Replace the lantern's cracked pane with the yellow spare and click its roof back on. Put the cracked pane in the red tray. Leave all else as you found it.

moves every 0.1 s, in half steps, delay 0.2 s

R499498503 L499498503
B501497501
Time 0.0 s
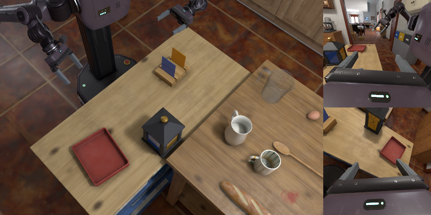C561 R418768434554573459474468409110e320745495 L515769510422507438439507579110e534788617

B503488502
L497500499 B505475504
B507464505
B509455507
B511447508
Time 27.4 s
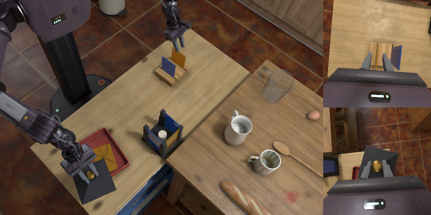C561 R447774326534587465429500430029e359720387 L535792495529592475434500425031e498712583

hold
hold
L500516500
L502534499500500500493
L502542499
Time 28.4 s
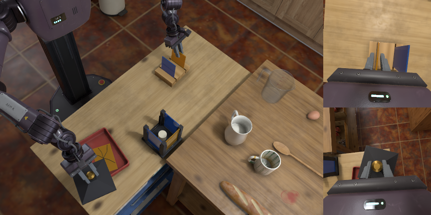C561 R447774326534587465429500430029e359720387 L536805494529593475434500425018e500714580

hold
L496496502500500500482
hold
L498498501
hold
hold
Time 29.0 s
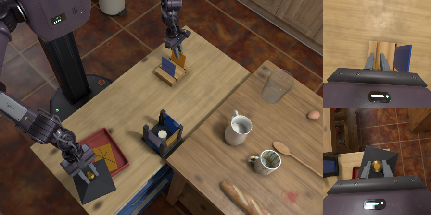C561 R447774326534587465429500430029e359720387 L536806494529593475434500425014e500714580

hold
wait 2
L499470503
L498440501
L496420495500504500500
L491412486500508500500
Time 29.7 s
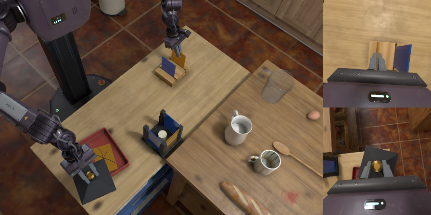C561 R447774326534587465429500430029e359720387 L536802494528593475434500425004e499713581

L486406471500512500500
L484406457502518499500
L480408450502524499500
L480410450502524499500
L483426455502520499500
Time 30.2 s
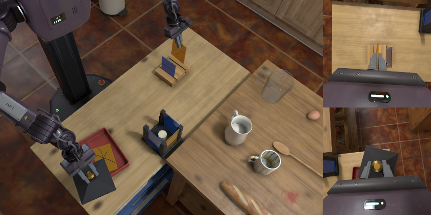C561 R447774326534587465429500430029e359720387 L533778487526593472425501433004e502712577

Re509500500 L483448461503518501500e525484455
L484456463501518502500e517470463
L483454461500518500500e516462459
L477456447502526499500e520462446
L472458429502534499500e521452432
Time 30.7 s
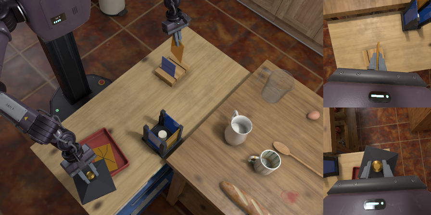C561 R447774326534587465429500430029e359720387 L530762476520593470415501447004e507709569

L469468422502536499500e517450430
L470478424502536499500e511450430
L468488424502536499500e505450429
L471492425500536500500e500450427
L471498427502536499500e497458426
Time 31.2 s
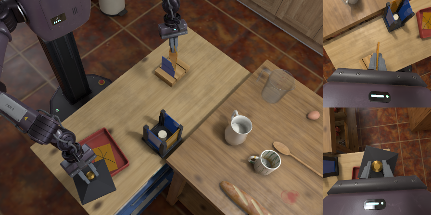C561 R447774325534587465429500430029e359720387 L523753457510594468403502475004e512696553

L471504427502536499500e497472419
L469510426502536499500e495484416
L469514426501536502500e492490415
L471514427501536502500
L472514429502536499500
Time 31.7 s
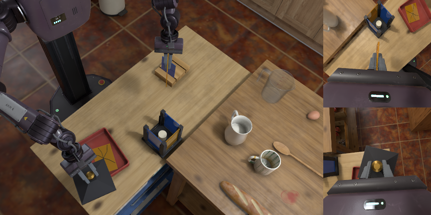C561 R447774325534587465429500430029e359721387 L514755433498595469401503513004e511686528

L470516430502536499500
L470516430502536499500
L471514427502536499500
L472516429502536499500
L473518431502534499500
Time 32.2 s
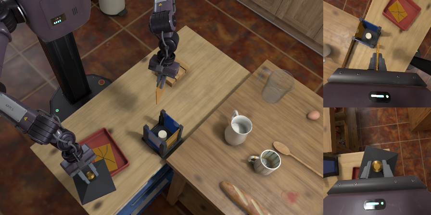C561 R447774325534587465429500430029e359720387 L508759415488596473410501544004e506685509

L476522441502530499500
L482530462500522500500
L490532485498512501500
L499518498
hold
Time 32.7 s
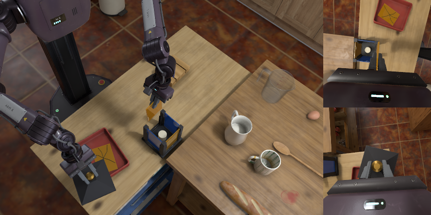C561 R446774325534587465429500430029e359720387 L501767396481596480428500569004e492690485

L499498507
hold
hold
hold
hold
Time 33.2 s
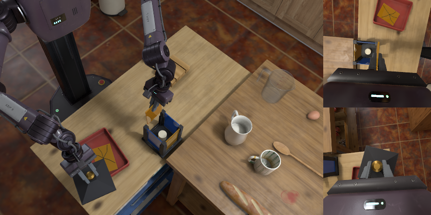C561 R446774325534587465429500430029e359720387 L501768396481596480428500570004e492690485

hold
L500498509
L501498511
hold
hold
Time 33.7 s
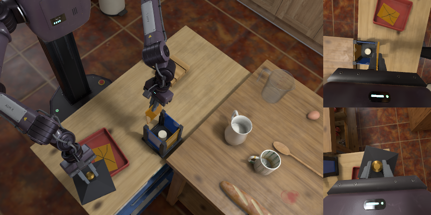C561 R446774325534587465429500430029e359720387 L501768396481596480428500569004e493690485

hold
L499502507
L499506507
L498510505
L498510505
L498510505
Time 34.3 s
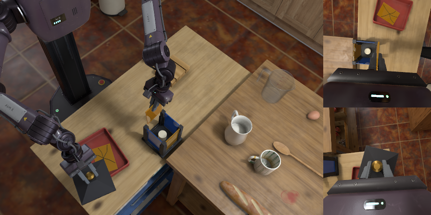C561 R446774325534587465429500430029e359720387 L501770396480596480428500569004e493691485

L497510504
L497508504
L498508505
L501508506498500501500
L502508508497500504500
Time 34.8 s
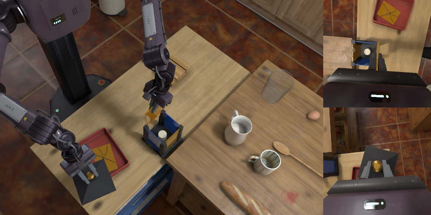C561 R446774325534587465429500430029e359720387 L501773396481596480428500569004e493692485

L503506510497500504500
L502506508497500504500
L502506508497500504500
L502506508495500503500
L502506508495500503500
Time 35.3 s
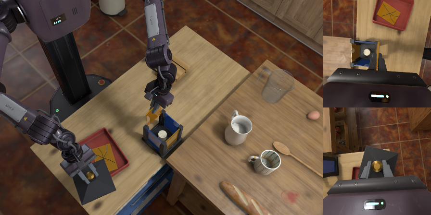C561 R447774325534587465429500430029e359720387 L501775397478595478428500570004e495694486

L502506508497500504500
L502506508497500504500
L502506508497500504500
L502508508497500504500
L501508506496500502500
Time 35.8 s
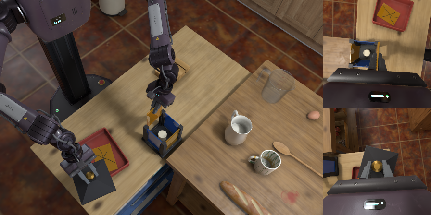C561 R446774325534587465429500430029e359720387 L502778398475593475428500570004e498696489

L501508506
L501506506498500501500
L498508505
L498510505
L498510505
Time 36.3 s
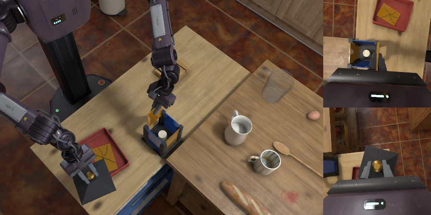C561 R446774325534587465429500430029e359720387 L503780398474593473428500570004e500698491

L500506504
L500502504
hold
hold
hold
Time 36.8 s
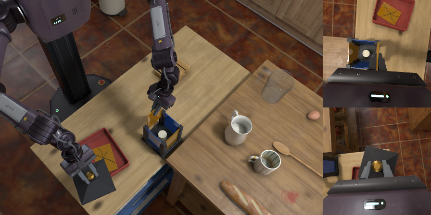C561 R446774325534587465429500430029e359720387 L503783398474593473428500570004e500699491

hold
hold
L499496503
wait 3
L498520505
L498544505
L498556505
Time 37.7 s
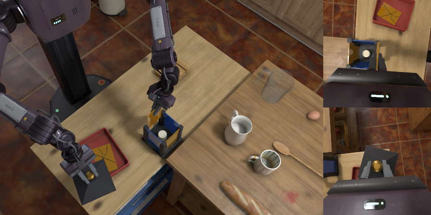C561 R446774325534587465429500430029e359720387 L503784398474593473428500570004e500700490

L500556504
L500556504
L501554506
L501542506
L498530505500500500518
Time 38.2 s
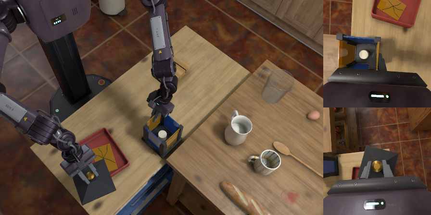C561 R447774325534587465429500430029e359720387 L503800398474593473428500570004e499709488

L500514504
L500502504
hold
hold
hold
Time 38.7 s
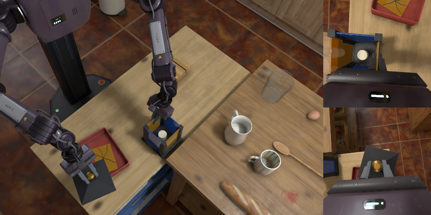C561 R446774325534587465429500430029e359720387 L503805398474593473428500570011e499712487

hold
hold
R520496524500498500500 L498472505
R541496544500494500500 L499446507500500500504
R557496563498490501500 L506428522
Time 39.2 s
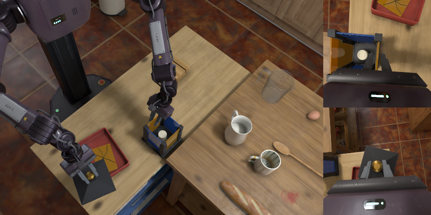C561 R448774327534587466429500430029e360721387 L502802398474593473428500570022e499710487

R567498574500488500500 L509426542500500500512
R573498578500488500500 L519446566
R572498576499488498500 L524470586501500502510
R572498574499488498500 L528482595
R572498574500488500500 L528484595500500500508e532498580
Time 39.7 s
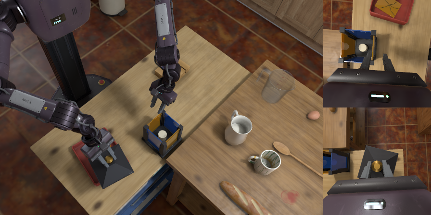C561 R466774345538587469437500423029e370722389 L506787411474593473428500569042e507700502

R572498574500488500500 L526486594e526500581
R570498575500488500500 L526484594500500500507e518494578
R569498573500488500500 L525484592
R569496573500488500500 L522484587501500502504
R569500573500488500500 L518488569
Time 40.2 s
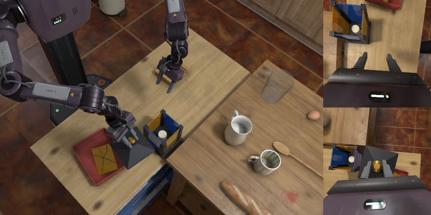C561 R487775365541587474446500416029e385721394 L514783437474593472428501569057e514698528

R569500573499488498500 L512490548
R565500571499488498500 L502496523
R560500564500488500500 L498498505
R543508548502492499500 L496498500
R524516531502496499500
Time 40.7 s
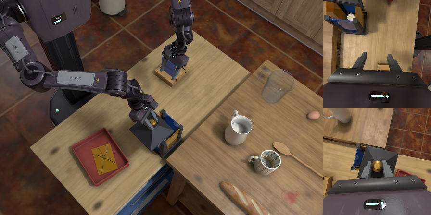C561 R506776385543588478456499410029e402720404 L518781448473592472428500569061e514698538

R507512514
R498502505
hold
hold
R496496502
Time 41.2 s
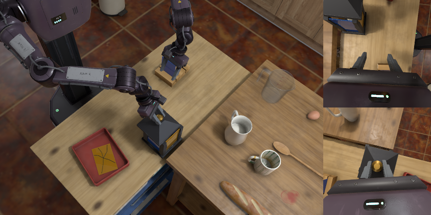C561 R510778389544588480458500409029e405721407 L518781448473592473428500569061e514698538

hold
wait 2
R493496499 L496498500
R490496498 L495498498
L495498498
hold
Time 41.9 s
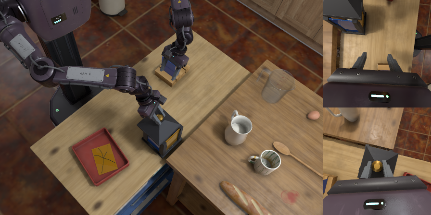C561 R510778389544588480458500409029e405720407 L518782448473592473428500569061e514698538

hold
R496496502
R498496501
R501496502
R505498502
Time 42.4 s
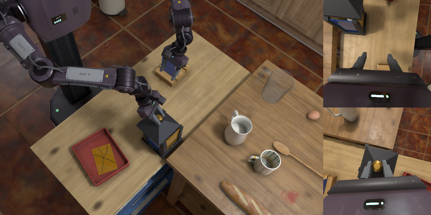C561 R510778388544588480458500409029e405720406 L517782447473592473428500569061e514698537

R508498503
R507498501
R505498502
R505498502
R505498502
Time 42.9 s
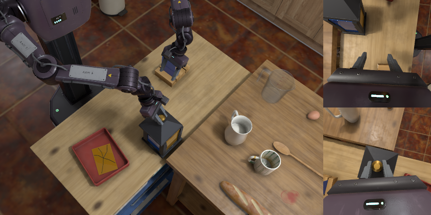C561 R513779389544588480458500409029e407720409 L517782447473592473428500569061e514698537

R506500504
R505502502497500499500
R500504500
R496506502
R494508501
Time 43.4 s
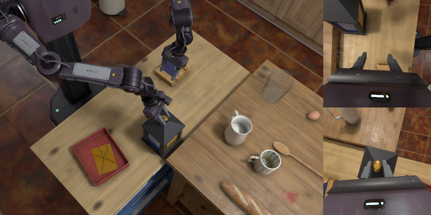C561 R516780389544587479458499409029e410719412 L518782447473592473428500569061e514698537

R494508501
R494508501
R495510503
R495514503
R495520503
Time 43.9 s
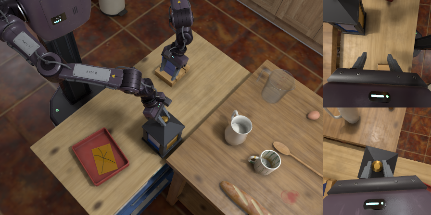C561 R516782389545587479458500409029e410720412 L517781447473592473428500569061e514698537

R495524503
R495530503
R494534501
R498498501501500502500
R496498502
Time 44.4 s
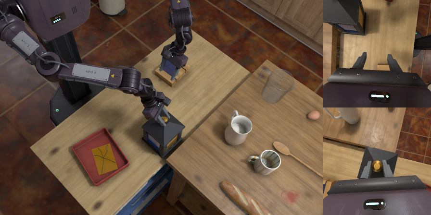C561 R516782389546586478458500409030e410721412 L517781447473592472428500569061e514698537

hold
hold
hold
hold
R495496503501498502500
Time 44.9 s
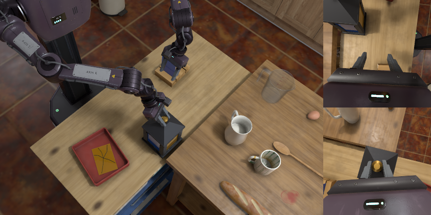C561 R516782389544587479457499409030e410721412 L517781447473592473428500569061e514698537

R495492503
R496490502
R496488502
hold
hold
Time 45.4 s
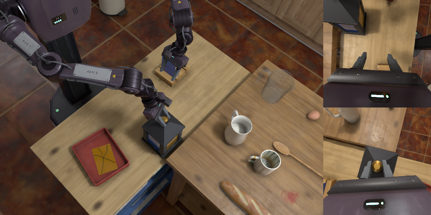C561 R516782389544588480458500409029e410720412 L517782447473592473428500569061e514698537

hold
R495496503
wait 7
R494498501500500500515
hold
hold
hold
hold
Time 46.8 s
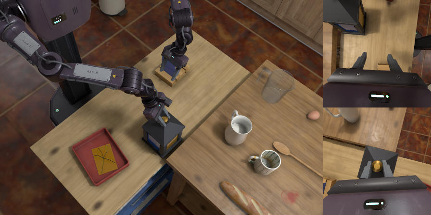C561 R516782389544588480458500409029e411720412 L517781447473592473428500569061e514698537

hold
R492492502500500500505
R482466509
R468440516499500498507
R451428524
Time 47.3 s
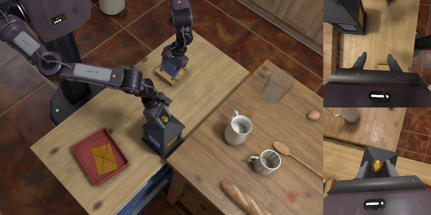C561 R515781389543588480458500409049e410720412 L517782447473592473428500569061e514698537

R434430530
R424442535e452486461
R420460537503500501504e448476461
R433474532e457468472 Le500500491
R451484524e472474483
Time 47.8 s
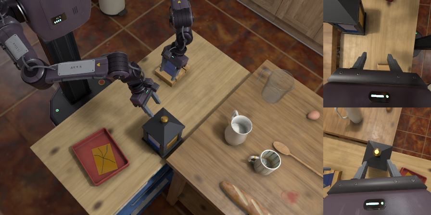C561 R502765395545587479458499409056e398716401 L517781447473592473428500569061e514698537

R475492512e491484491
R491498504
hold
hold
hold
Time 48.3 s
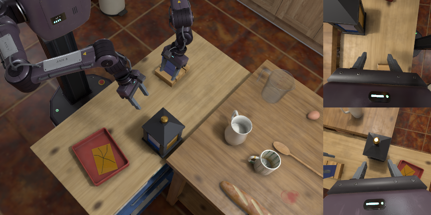C561 R492761400544587480458500409060e391711396 L517782447473592473428500569061e514698537

hold
hold
hold
hold
hold
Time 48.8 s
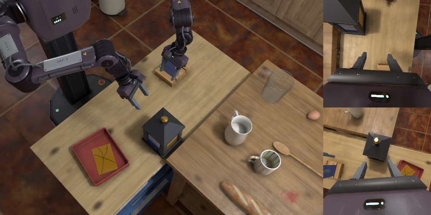C561 R491761400544587480458500409060e391711396 L517781447473592473428500569061e514698537

hold
hold
hold
hold
hold
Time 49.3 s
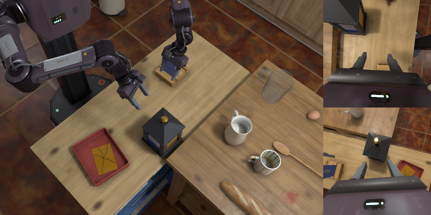C561 R492761400544588480458500409060e391711396 L517782447473592473428500569061e514698537

done
